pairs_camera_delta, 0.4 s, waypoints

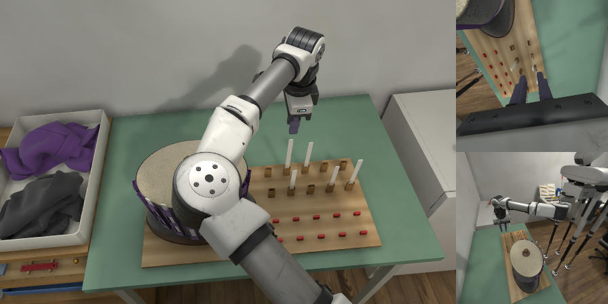R 158 -67 834, 5 61 79, -4 -79 61, 22. Base. Camera 868, -6 -60 -79

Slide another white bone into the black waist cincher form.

position x=+6 y=+39 z=+53 rotation rx=+0.1 ry=-0.7 rz=-1.1
